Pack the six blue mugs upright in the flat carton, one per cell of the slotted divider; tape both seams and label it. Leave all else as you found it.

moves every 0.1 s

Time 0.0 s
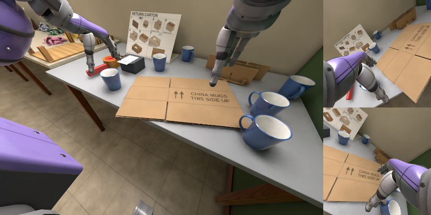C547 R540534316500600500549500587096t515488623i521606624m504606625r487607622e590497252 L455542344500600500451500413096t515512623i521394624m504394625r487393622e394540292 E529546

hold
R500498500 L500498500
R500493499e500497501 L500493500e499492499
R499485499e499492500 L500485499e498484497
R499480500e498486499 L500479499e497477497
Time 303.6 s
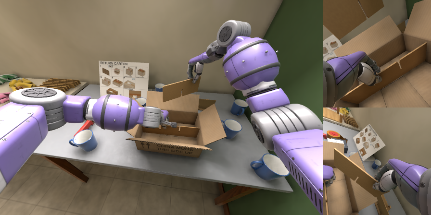C541 R542562370501600501445500583000t515540625i523555625m506553625r490543556e574551290 L508616345512599506480508402000t516461624i524446625m507447625r490457556e427547303 E507541

R506500487500483500500
R507500486500483500500
R508501484500482500500
R509501483500482500500
R508500484499482500500
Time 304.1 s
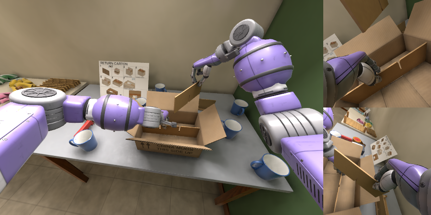C541 R546562362501600502421499561000t515540625i523555625m506553625r490543556e579553288 L508616345512599506480508402000t516461624i524446625m507447625r490457556e427547303 E507541

R508500484499482500500
R508502484500483500500
R507511486500486500500
R505522490499490500500
R503536495499494500500
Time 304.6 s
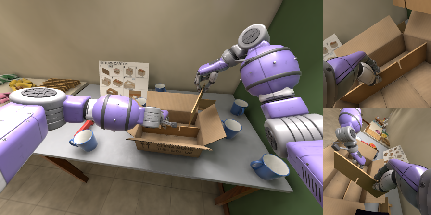C541 R550565355500600502407500538000t515540625i523555625m506553625r490543556e582555286 L508616345512599506480508402000t516461624i524446625m507447625r490457556e427547303 E507541

R500545499
R500550500
R500549500
R500530500
hold
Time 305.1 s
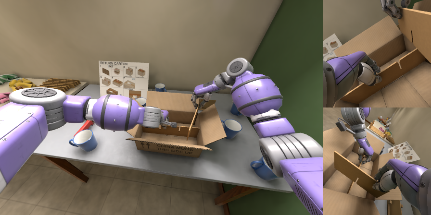C541 R550589354500600501406500535000t515540625i523555625m506553625r490543556e582567281 L508616345511599506480508402000t516461624i524446625m507447625r490457556e427547303 E507541

R500500500
R500500500
R498501500
R487503502499497501500 L499500500500501500500
R475505503497494502500
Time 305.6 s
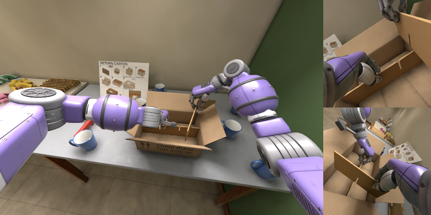C541 R548590354500600500406499533000t515540625i523555625m506553625r490543556e581567282 L508616345511599506480508402000t516461624i524446625m507447625r490457556e427547303 E507541

R469506504496493502500 L498500501499501500500
R469507504497492501500
R471506504498491501500 L499500500
R473506504498490501500 L499500499500501500500
R481504504498487501500
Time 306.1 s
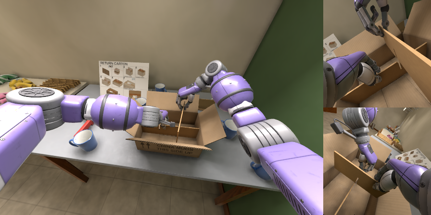C541 R531594357497600494401498515000t515540625i523555625m506553625r490543556e569562288 L507616345511599504478507403000t516461624i524446625m507447625r490457556e426547303 E507541

R487505503499485500500
R495509501500490500500
R498516500
R500522500
R500524500
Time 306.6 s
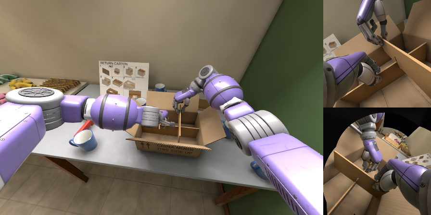C541 R529602357498600493400498503000t515540625i523555625m506553625r490543556e562558291 L507616345511599504478507403000t516461624i524446625m507447625r490457556e426547303 E507541

R501516500
R501506500
hold
R500500500
hold
R500503500
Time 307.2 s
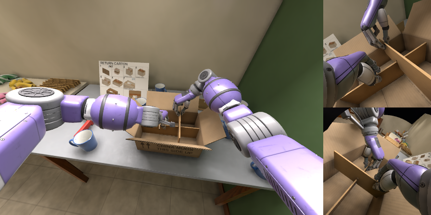C541 R529605357498600493400498504000t515540625i523555625m506553625r490543556e562559291 L508616345511599504478507403000t516461624i524446625m507447625r490457556e426547303 E507541

R500505500
R500506500
R500505500
R500506500 L500501500
R500506500
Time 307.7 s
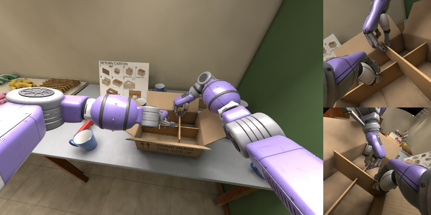C541 R529608357498600493400498504000t515540625i523555625m506553625r490543556e561560291 L508617345511599504478507403000t516461624i524446625m507447625r490457556e426547303 E507541

R499505500t500514495m499490494
R499506500
R500506500
R500506500 L500501500
R500505500
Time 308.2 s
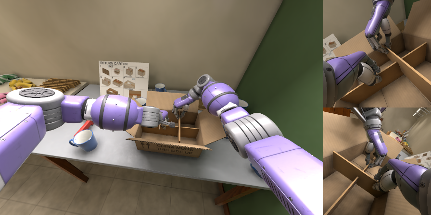C541 R529611357498600493400498504000t514539625i523555625m505553625r490543556e560560291 L508617345511599504478507403000t516461624i524446625m507447625r490457556e426547303 E507541

R500505500
R500506500
R500506500 L500501500
R500506500
R500505500501500500500
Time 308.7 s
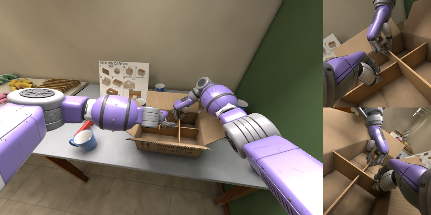C541 R529614357498600493400498504000t514539625i523555625m505553625r490543556e559560291 L508617345511599504478507403000t516461624i524446625m507447625r490457556e426547303 E507541

R500505500
R500506500
R500506500 L500501500
R500506500
R500506500
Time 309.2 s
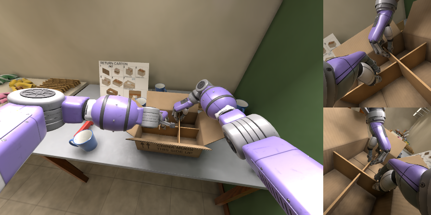C541 R529617357498600494400498504000t514539625i523555625m505553625r490543556e559561291 L508617345511599504478507403000t516461624i524446625m507447625r490457556e426548303 E507541

R500505500
hold
hold
hold
Rt500508497i500497499m500495497 Lt500492498i499503499m499503499
Rt500501500i500499500m500499500 Lt500499500i500501500m500501500
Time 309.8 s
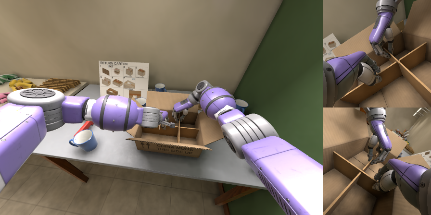C541 R529618357498600494400498504000t514539625i523555625m506553625r490543556e558561291 L508617345511599504478507403000t516461624i524446625m507447625r490457556e426548303 E507541

Rt500499500i500501500m500501500 Lt500501500i500499500m500499500
Rt500499500i500502500m500502500 Lt500501500i500498500m500498500
Rt500499500i500503500m500502500 Lt500502499m500498499
Rt500498500i500503500m500503500 Lt500502500i500497500m500497500
Rt500492499i500508500m500508500r500499503 Lt500508500i500492500m500491500r500501503
